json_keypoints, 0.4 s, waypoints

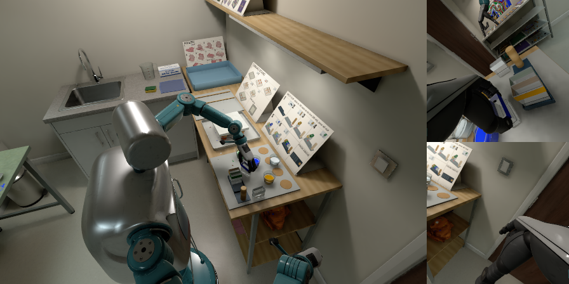R 495 -293 1027, 0 28 -96, 100 2 0, 71, tips 15 -12 123, 16 105 124, 6 43 74. L 500 209 964, 0 0 -100, -36 93 0, 50, tips 16 -15 124, 21 -79 125, 4 -80 125. Base. Camera 183 -503 1832, 16 73 -66, 96 -26 -6
{"right": {"points": [495.1, -325.6, 1142.0, 449.0, -293.6, 1026.5, 540.2, -291.4, 1026.7], "thumb": [15.4, -11.9, 123.1], "index": [15.8, 105.3, 123.8], "middle": [5.9, 43.3, 74.2]}, "left": {"points": [500.4, 208.3, 1084.3, 487.4, 241.1, 964.3, 512.8, 175.9, 964.2], "thumb": [15.5, -14.7, 124.3], "index": [21.2, -79.3, 125.3], "middle": [4.2, -79.9, 125.3]}, "base": [0.0, 0.0, 0.000]}

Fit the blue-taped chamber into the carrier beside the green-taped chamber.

{"right": {"points": [495.2, -325.6, 1141.9, 449.2, -293.6, 1026.5, 539.9, -291.4, 1026.7], "thumb": [15.2, -11.9, 123.3], "index": [15.5, 104.7, 124.0], "middle": [5.9, 43.3, 74.1]}, "left": {"points": [500.4, 208.3, 1095.3, 490.1, 234.1, 975.4, 510.0, 182.9, 975.2], "thumb": [17.8, -48.1, 115.7], "index": [20.3, -57.4, 120.8], "middle": [4.2, -66.1, 122.1]}, "base": [0.0, 0.1, 0.000]}
